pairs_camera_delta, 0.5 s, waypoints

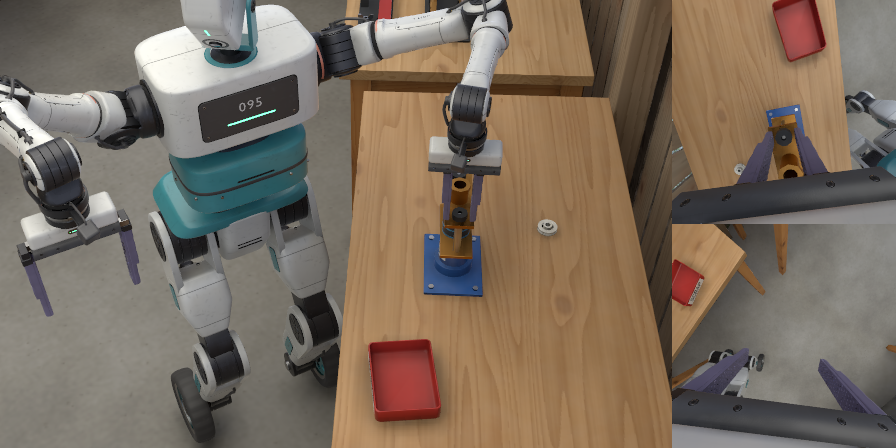R -380 102 1484, 2 71 70, -89 33 -31, 128. L 236 -22 1821, 2 71 70, -99 -7 10, 39. Camera 2301, -2 -71 -70

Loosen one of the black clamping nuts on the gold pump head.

R: position x=+0 y=+0 z=+0 rotation rx=+0.0 ry=+0.1 rz=+0.1 | L: position x=-1 y=+1 z=+0 rotation rx=+1.3 ry=+44.7 rz=+44.1
